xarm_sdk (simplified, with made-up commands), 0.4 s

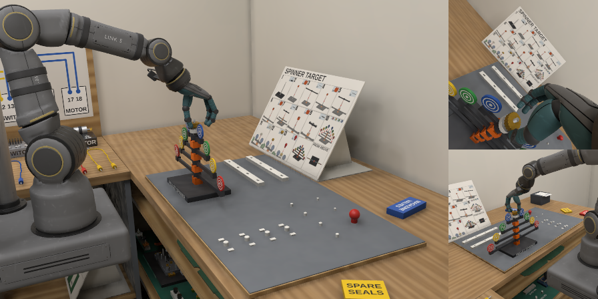R 422 101 191, 0 -1 -100, 100 0 0, 35, tips 9 14 104, 20 62 105, 6 61 105. Base. Camera -5 -1044 487, 38 88 -29, 91 -41 -4
arm.set_servo_cartesian([421.8, 101.4, 191.3, 179.9, 0.4, 89.9])
arm.set_gripper_position(371)
arm.move_thumb(8.5, 13.7, 104.4)
arm.move_index(20.1, 61.6, 105.1)
arm.move_middle(5.5, 61.4, 104.9)
base.move(0.0, 0.0, 0.0)

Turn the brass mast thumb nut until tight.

arm.set_servo_cartesian([402.5, 121.0, 190.8, 179.6, 0.3, 89.9])
arm.set_gripper_position(330)
arm.move_thumb(13.8, 17.9, 104.3)
arm.move_index(20.0, 61.3, 105.2)
arm.move_middle(5.5, 62.4, 104.9)
